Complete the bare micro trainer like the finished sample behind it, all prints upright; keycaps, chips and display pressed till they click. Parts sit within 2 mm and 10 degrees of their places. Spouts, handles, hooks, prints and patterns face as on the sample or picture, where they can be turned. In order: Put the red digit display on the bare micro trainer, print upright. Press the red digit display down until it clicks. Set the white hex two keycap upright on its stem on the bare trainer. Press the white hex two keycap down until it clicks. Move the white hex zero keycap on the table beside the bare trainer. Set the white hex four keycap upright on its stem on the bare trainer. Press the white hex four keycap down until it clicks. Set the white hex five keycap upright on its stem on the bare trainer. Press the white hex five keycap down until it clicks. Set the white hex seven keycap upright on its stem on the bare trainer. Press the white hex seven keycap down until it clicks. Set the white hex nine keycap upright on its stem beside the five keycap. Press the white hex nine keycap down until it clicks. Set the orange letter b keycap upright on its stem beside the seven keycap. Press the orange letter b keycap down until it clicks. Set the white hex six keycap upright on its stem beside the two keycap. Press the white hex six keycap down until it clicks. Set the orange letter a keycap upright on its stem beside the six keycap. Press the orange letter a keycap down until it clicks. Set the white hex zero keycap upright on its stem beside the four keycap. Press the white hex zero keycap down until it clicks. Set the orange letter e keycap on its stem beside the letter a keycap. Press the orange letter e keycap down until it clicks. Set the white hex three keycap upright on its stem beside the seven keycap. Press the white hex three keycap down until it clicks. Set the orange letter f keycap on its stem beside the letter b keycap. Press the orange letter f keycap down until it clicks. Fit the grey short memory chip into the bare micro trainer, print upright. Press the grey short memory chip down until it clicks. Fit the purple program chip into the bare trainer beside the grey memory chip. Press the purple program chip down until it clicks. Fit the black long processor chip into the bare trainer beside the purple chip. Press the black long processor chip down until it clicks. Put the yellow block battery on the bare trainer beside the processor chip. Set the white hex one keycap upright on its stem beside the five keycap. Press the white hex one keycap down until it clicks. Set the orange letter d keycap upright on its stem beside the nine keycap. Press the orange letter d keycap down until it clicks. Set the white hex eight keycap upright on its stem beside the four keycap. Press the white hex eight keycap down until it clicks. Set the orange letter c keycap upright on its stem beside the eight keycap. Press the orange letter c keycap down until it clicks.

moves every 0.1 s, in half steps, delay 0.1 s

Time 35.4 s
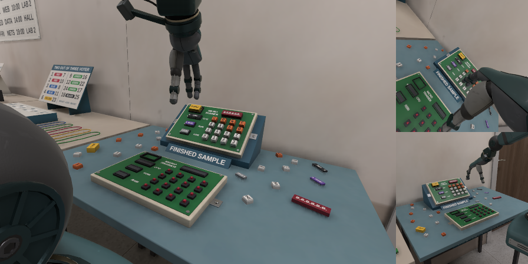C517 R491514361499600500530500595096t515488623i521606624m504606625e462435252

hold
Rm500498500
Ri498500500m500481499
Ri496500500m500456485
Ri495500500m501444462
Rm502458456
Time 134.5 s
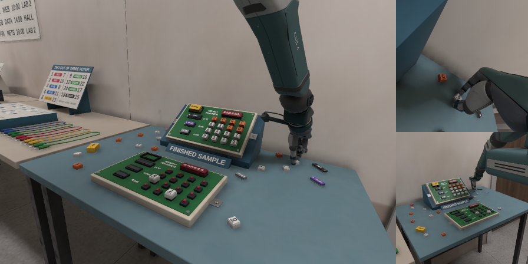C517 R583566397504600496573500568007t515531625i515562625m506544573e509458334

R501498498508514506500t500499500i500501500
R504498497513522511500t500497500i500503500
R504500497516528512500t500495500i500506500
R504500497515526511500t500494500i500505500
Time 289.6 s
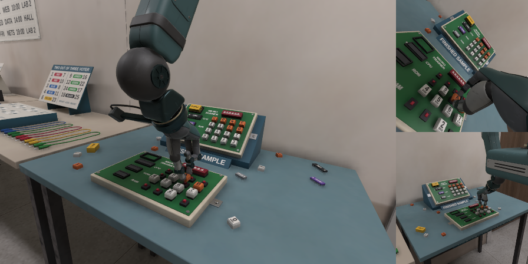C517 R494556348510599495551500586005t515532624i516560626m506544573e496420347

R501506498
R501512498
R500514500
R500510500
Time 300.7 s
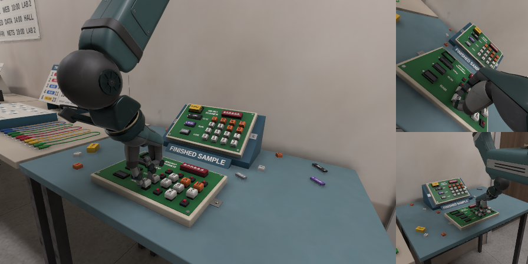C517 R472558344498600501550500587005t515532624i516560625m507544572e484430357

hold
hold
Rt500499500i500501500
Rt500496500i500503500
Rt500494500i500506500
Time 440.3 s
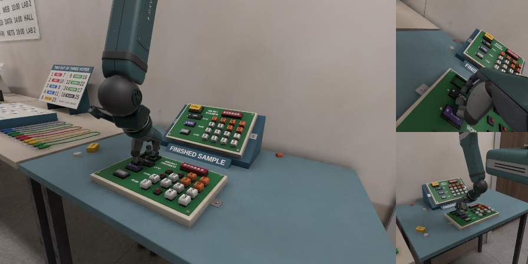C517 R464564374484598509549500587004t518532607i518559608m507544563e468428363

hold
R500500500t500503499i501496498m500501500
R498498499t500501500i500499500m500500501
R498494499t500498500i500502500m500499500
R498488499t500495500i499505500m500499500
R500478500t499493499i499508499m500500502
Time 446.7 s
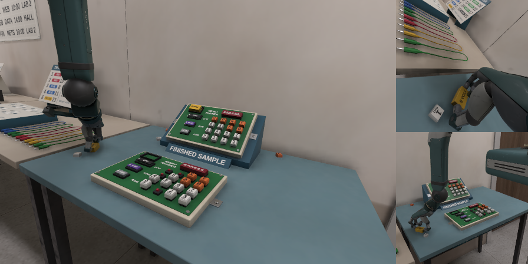C517 R411569406494600499486500599027t516517607i516575608m507544574e425430365

hold
Rm500500497
hold
hold
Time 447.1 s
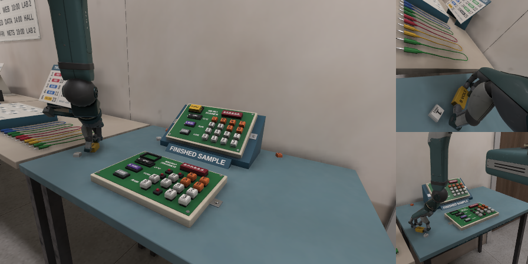C517 R411569406494600499486500599028t516517607i516575607m507544571e425430365

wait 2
R502498501
R506498501500502500500
R511500501
R520500501500504500500
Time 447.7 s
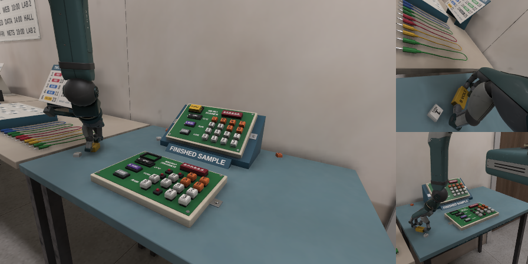C517 R412569406494600499487500599028t516517607i516575607m507544571e426429365

R526500501500506500500
R524500500500506500500
R518500500499506502500
R511500501500510504500
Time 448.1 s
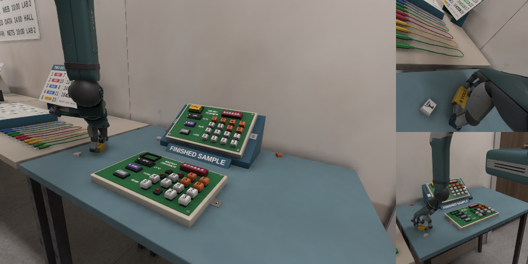C517 R416569406494600499490500600028t516517607i516575607m507544571e428429365

R504500500499516511500
R503500499500530522500
R503500499503544535500
R501502498509556546500
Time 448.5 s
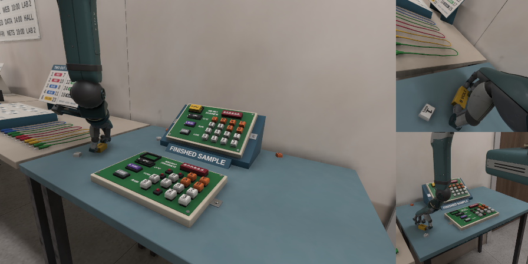C517 R417569406482598501506500600028t516517607i516575607m507544571e430430366

R502502496513560555500
R502502496518554555500
R503502499520542547500
R501502498517528535500
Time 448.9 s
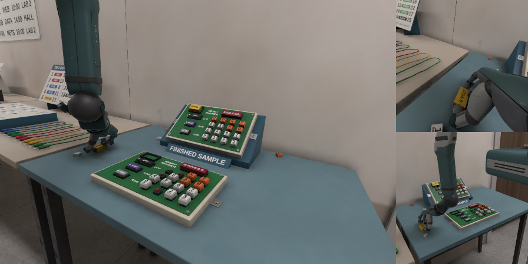C517 R416569407453585523544500590028t516517607i516576607m507544571e431436366

R500500500513516524500
R500500500507508512500
hold
hold
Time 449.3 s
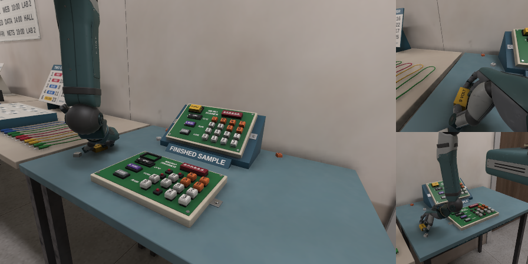C517 R415568407445576535553500585028t516517607i516576607m507544571e431443366

R505500498
R507500495500502500500i500499500
R507498495t500499500i500501500
R504492497500500500500t499496501i499503501
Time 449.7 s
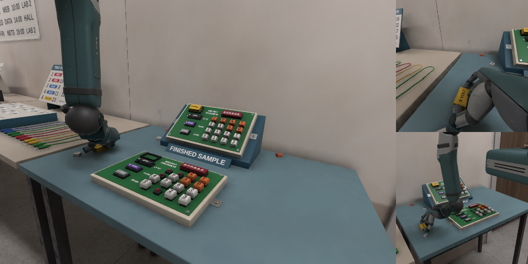C517 R416568407445575535554500584028t516517607i516576607m507544571e432443366

R500482500t499495504i499506505
R500474500t499495505i499506507m500500502
R500472500
R500472500t500498503m500500503
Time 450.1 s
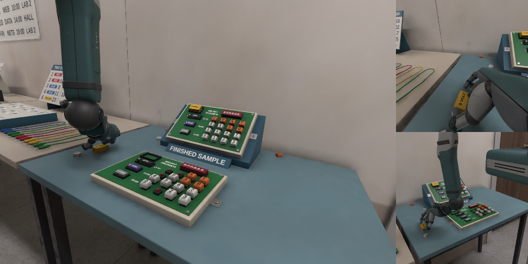C517 R417565407445575536554500584036t515512611i515582613m507544572e432440367

hold
R500492500
hold
hold
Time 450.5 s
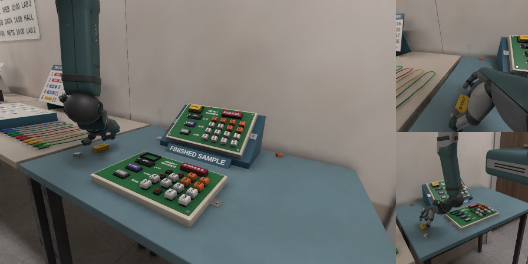C517 R417562407445575535554500584038t515511614i515583615m507544574e432436367

R500500500500492491500t501504495i501495493
R499500502499484479500t501505493
R498496504498470462500t501505494i501496494
R496494505499456446500t500504497i500496498
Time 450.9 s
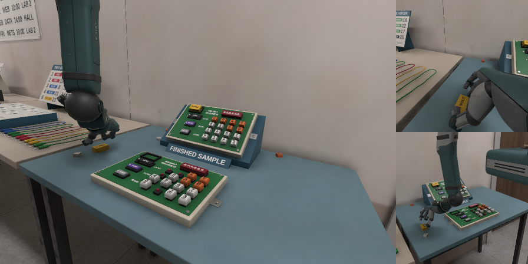C517 R417562407450581531548496588031t516515608i516578608m507544574e432435366

R494494504500440431500t500505499i500496500
R494496504500430422500t500502500i500498500
R494498504499422420500t500502500i500499500m500500498
R494498504500420422500t500500499i500499500m499500500
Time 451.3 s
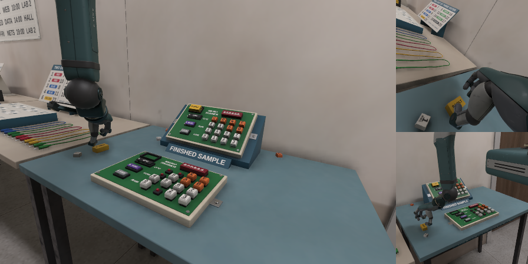C517 R417562407479596518508484598025t516519607i516574608m507544574e430428366

R495500502500426431500i500498500m500500499
R496502498499436442500t500501500i500499500m500500501
R498502499500454458500t500501500m500499500
R500502500501470474500i500499499m500500499
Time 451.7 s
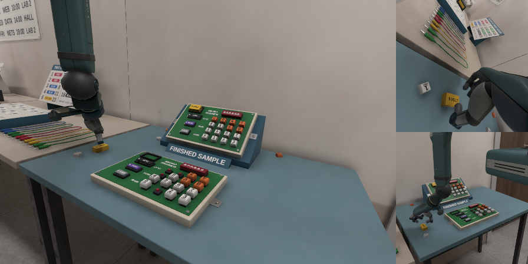C517 R418562407522596518448496585024t516520606i517573608m506544573e427424364

R500502500501486489500i500501500m500500501
hold
R500500500500500500500
hold
hold
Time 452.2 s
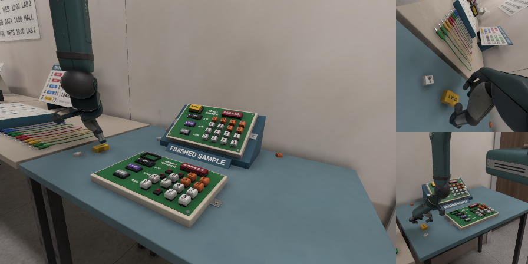C517 R418562407527594521440500580024t516520606i516574607m506544574e426424364

R501502498504494497500
R499504497509488491500
R499506497519478484500
R502508496526470477500
R503512495537464469500
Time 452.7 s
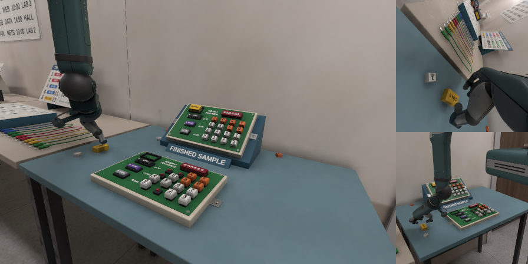C517 R418562407531591529434498575024t516520606i516574607m506544574e426426364

R504514497541462464500
R502520496535468468500
R501522498525480476500
R501520498512490488500
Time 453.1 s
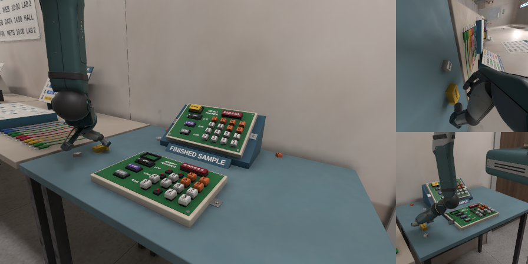C517 R419565408538572558417499556024t516520606i516574607m506544574e424436365

R500514500
R500508500
R500504500500500500500
hold
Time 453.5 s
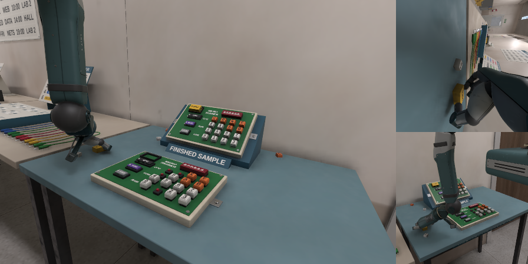C517 R419568408539566564415500552024t516520606i517574607m506544574e424441365

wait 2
Rt501504500i501495500
R501500498
Rt501504500i500495500
Rt500503500i500495500
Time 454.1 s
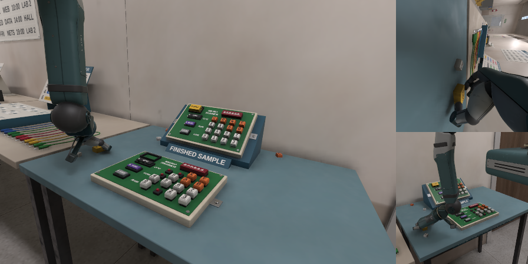C517 R419568408539566564415500552019t517523606i517570608m506544574e424442365

Rt500502500i500495500
Rt500502500i500495500
Rt501502500i501495500
R500498500499500502500t500499500i500499500
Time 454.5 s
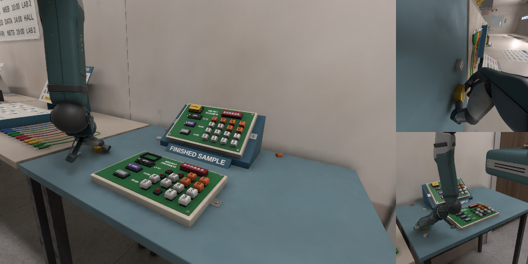C517 R419568408539566564415500552014t517526606i517565608m506544574e424442365

R500498500493506505500m500500499
R502500501483512512500
R502500501470522521500t500501500i500499500m500500498
R501500503460536532500
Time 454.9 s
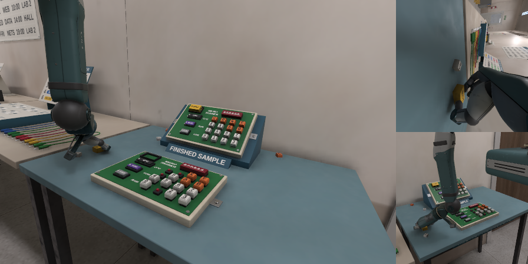C517 R419568408539569561416500554014t517525606i518564608m506544574e424440365

R501500503453552546500
R504500502452568555500
R502500501458578560500i500499499
R502500501469582560500
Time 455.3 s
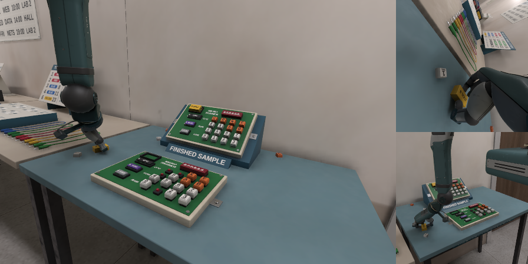C517 R419569407530591528435498576014t517526607i518564608m506544572e427431365

R503500499481576553500
R503500499489564546500
R501500498495546533500
R502500501499530521500
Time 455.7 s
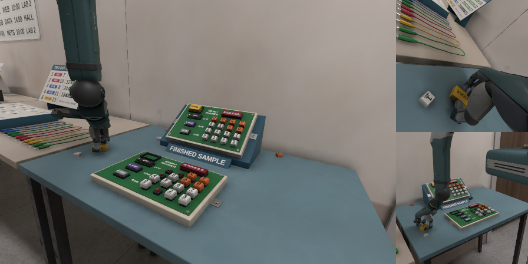C517 R418569406495600499490500599014t517526607i518564608m506544572e430430366

R502500501501514512500
hold
hold
R501500498500500500500
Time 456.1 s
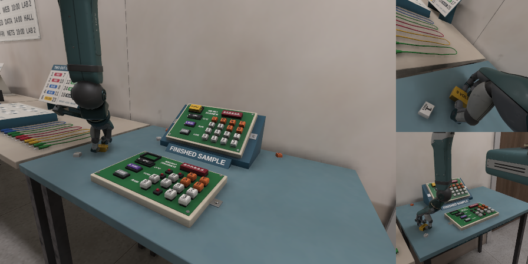C517 R418569406485599501504500600014t517526607i518564608m506544572e430430366

hold
Ri500499500
Rt500499500i500501500
Rt500496501i500503500
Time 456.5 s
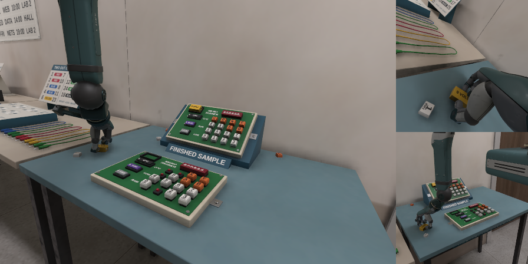C517 R418569405485599501504500600014t517526607i518564608m506544572e430430366

Ri500504500
Rt500498500i500504500
Rt500501499i499503500m500500501
hold
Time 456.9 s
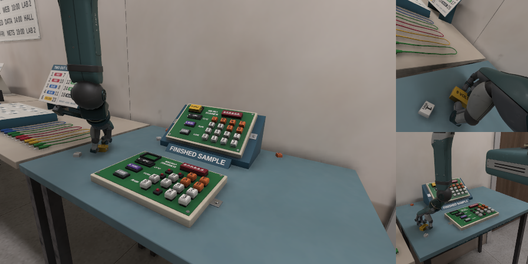C517 R418569405485599501504500600019t517522607i518568608m506544572e430430366

Rm500500502
R501500498500504504500
R501498498501510507500
hold
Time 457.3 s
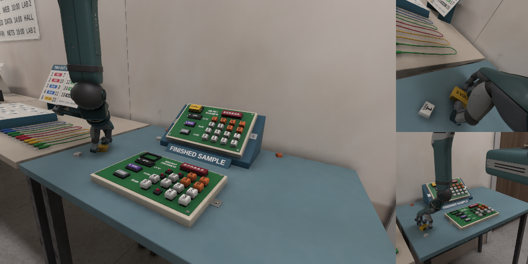C517 R418569405484599501505500600018t517523606i517570608m506544574e430430366

hold
hold
R503500499498494495500t501505500i501495500
R503500499499486488500
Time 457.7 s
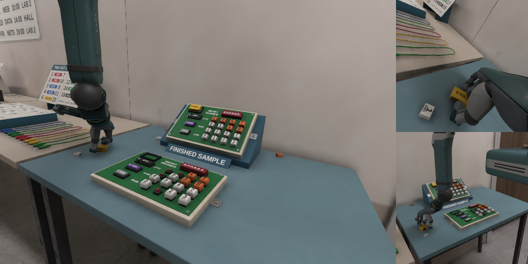C517 R418569405482598502508500600018t517523606i517570608m506544574e431430366

Ri500495500
Rt500501500i500497500
R500500500t499500499i500498499m500500499
Rt500503498i501495497m500500497
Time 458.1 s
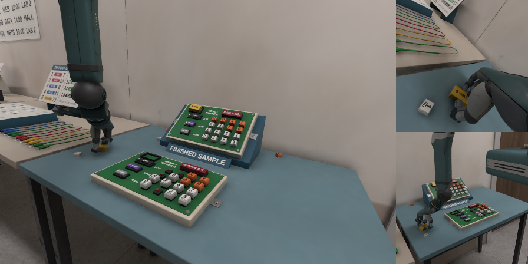C517 R418569405486599500502500600013t518527607i517565608m506544574e431430366

Rt500506497i501494496
Ri501494497m500500497
R500498500t500507498i501492497m500500497
R503488499t500506498m500500497
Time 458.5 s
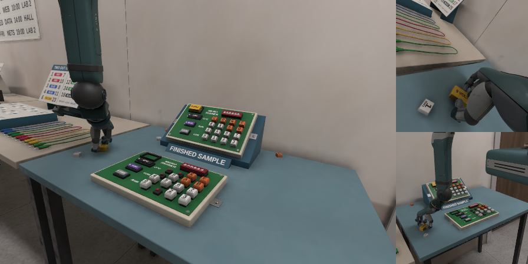C517 R418569405486599500502500600012t518528606i518565607m506544571e431430366

R509474495m500500497
R520456490500504500500m500500497
R537444482500508500500
R567452470499518502500m500500497
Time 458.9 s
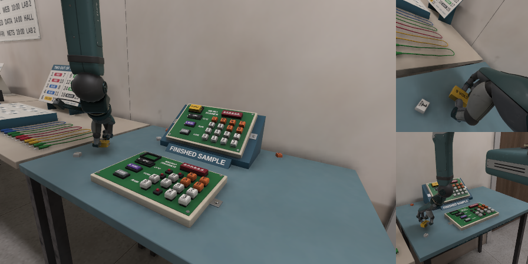C517 R420565404487599500503500600012t518528606i517565608m506544568e432425365

R594468456500526504500
R611486449500532504500
R618496448501534503500m500501498
R619500446501536503500
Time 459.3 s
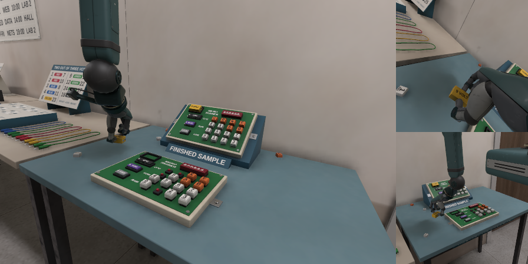C517 R440557395484599504522500598011t518528606i517565608m506544565e443417365

R616502447501536503500
R602504454501532503500
R583508462499526502500
R553514477500516500500
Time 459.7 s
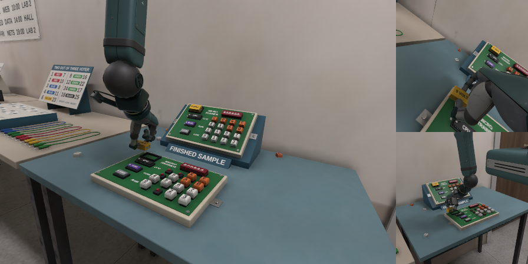C517 R459557387483598508542500591012t518528606i517565608m506545563e460418363

R528520489500508500500
R511516496
R503508499
hold
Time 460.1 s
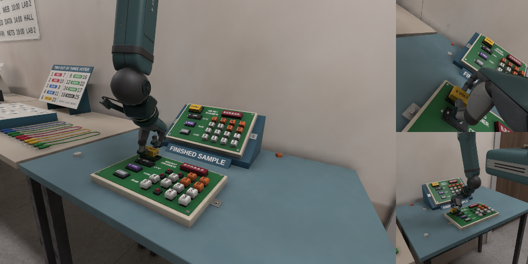C517 R466561384483598509549500587012t518528606i517565608m506545563e467422363

hold
hold
R503502499503506504500
R504506495505512507500
R504508495504510506500
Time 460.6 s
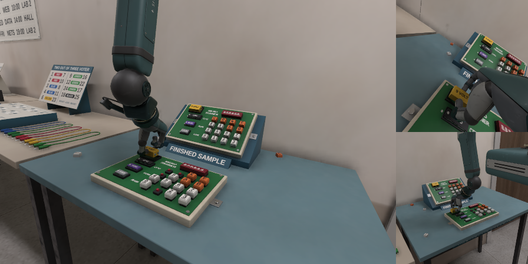C517 R466561384482598511552500586012t518528606i517565608m506545563e467422363

R503510499
R499508502
R498508499
R497508501
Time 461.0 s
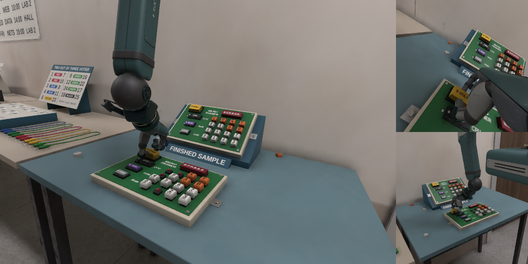C517 R466563383481597512554500584012t518528606i517565608m506545563e467425363

R496508503
R496510503
R497512501
hold
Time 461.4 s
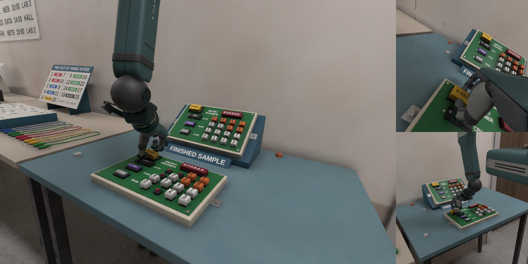C517 R466564384480597513554500584012t517528606i517565608m506545563e467426363

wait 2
R500504500t500503499i501496499
Rt499500500i500499500
R500502500t500498500i500502500
R500498500t499495500i499504500
R500494500t499494501i499505500
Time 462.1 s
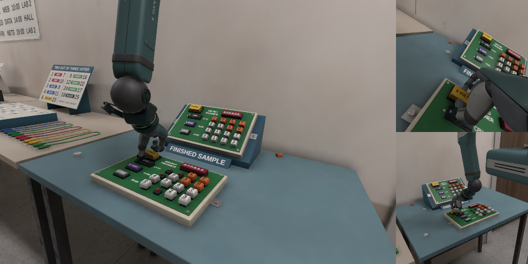C517 R466564384481597512554500584013t518528606i517566607m506545563e467426363

R500488500t499496500
R499478497i500503500m500499505
R497472496m500498507
R490480489492498503500m500498508
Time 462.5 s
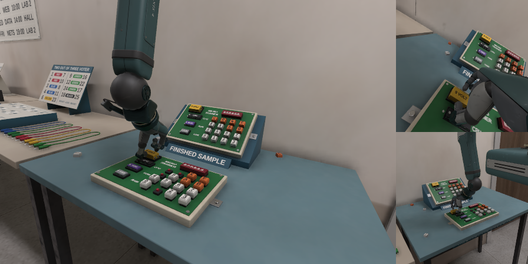C517 R466562383481597512554500584021t517522606i517571608m506544564e467424363

R481492480482496505500m500500506
R478498476478494505500m500501504
R478498476480496506500
R485500484488498503500
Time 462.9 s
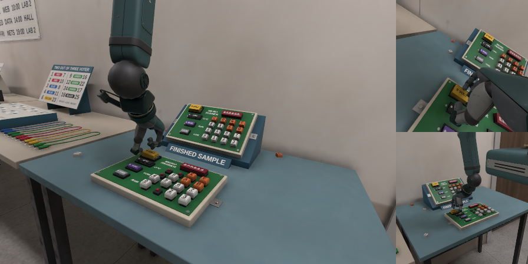C517 R463559380478598503552509585020t517522606i517572608m506543573e465418362

R494504495m500500501
R500510500
R502514501
R500518500500500500500
